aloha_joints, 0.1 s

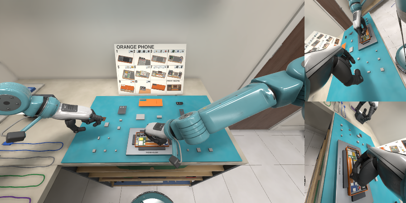R joints 108 27 -119 133 38 -48 73, 359 -8 27, 1 1 -100, 56 83 1, 0, tips 18 40 105, 20 50 106, 7 44 67. L joints 123 82 -119 131 102 -48 -22, 381 246 95, -1 0 -100, -43 90 0, 13, tips 18 -27 106, 17 -67 108, 6 -43 74. Torso joints 261. Base. Head 0 46. Camera 166 0 467, 70 0 -72, 0 -100 0
[2.148, 1.428, -2.085, 2.288, 1.775, -0.841, -0.376, 0.14, 0.018, -0.027, 0.106, 0.017, -0.067, 0.108, 0.006, -0.043, 0.074, 1.878, 0.474, -2.072, 2.325, 0.669, -0.843, 1.272, 0.00, 0.018, 0.040, 0.105, 0.020, 0.050, 0.106, 0.007, 0.044, 0.067, 0.261, 0.000, 0.000, 0.000, 0.000, 0.800]

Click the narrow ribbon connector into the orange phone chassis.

[2.150, 1.429, -2.084, 2.291, 1.774, -0.843, -0.373, 0.14, 0.017, -0.027, 0.106, 0.017, -0.067, 0.108, 0.006, -0.043, 0.074, 1.923, 0.469, -2.070, 2.341, 0.716, -0.846, 1.276, 0.00, 0.018, 0.037, 0.105, 0.019, 0.057, 0.106, 0.007, 0.044, 0.069, 0.261, 0.000, 0.000, 0.000, 0.000, 0.800]
